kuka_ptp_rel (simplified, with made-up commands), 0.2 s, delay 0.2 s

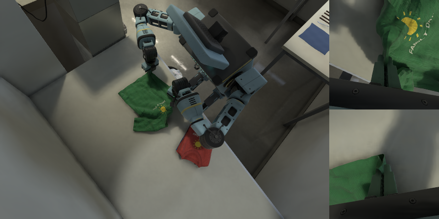R joints 110 63 -88 138 79 -88 -21, 360 -248 34, 1 0 -100, -99 -10 -1, 3. L joints 121 26 -83 126 92 -95 -60, 368 60 114, 0 -2 -100, 34 -94 2, 3. Torso joints 314. Base. Camera 751 385 1117, -28 -29 -92, -84 54 8

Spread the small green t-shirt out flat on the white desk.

R: PTP_REL {A1 -0.21, A2 0.85, A3 0.01, A4 -0.24, A5 -0.13, A6 0.30, A7 -1.05}
R: GRIP(4.5)
L: PTP_REL {A1 -1.40, A2 1.99, A3 -0.92, A4 2.95, A5 -1.97, A6 0.77, A7 -0.89}
L: GRIP(0.4)
